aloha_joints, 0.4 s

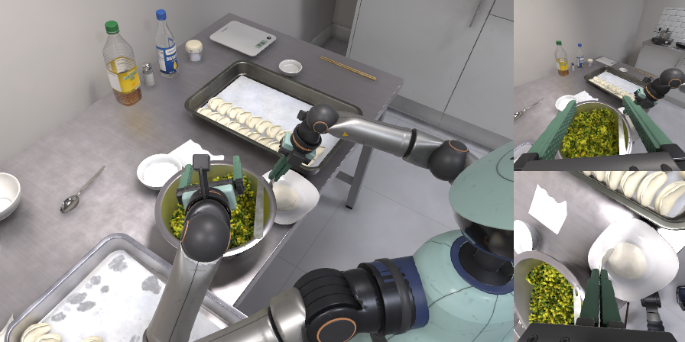R joints 86 -17 -77 51 -100 75 84, 488 209 851, 13 38 -91, -29 -87 -41, 2. L joints -16 63 82 140 -87 87 31, 330 376 1088, 92 -14 -37, -8 -98 17, 80. Torso joints 208. Camera -215 414 1687, 65 -15 -75, -19 -98 3
[-0.279, 1.104, 1.431, 2.450, -1.511, 1.525, 0.544, 1.00, 1.505, -0.290, -1.342, 0.885, -1.740, 1.306, 1.471, 0.02, 0.208]

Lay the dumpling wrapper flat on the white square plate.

[-0.279, 1.105, 1.431, 2.450, -1.511, 1.525, 0.545, 1.00, 1.434, -0.201, -1.369, 1.016, -1.780, 1.222, 1.505, 0.04, 0.208]
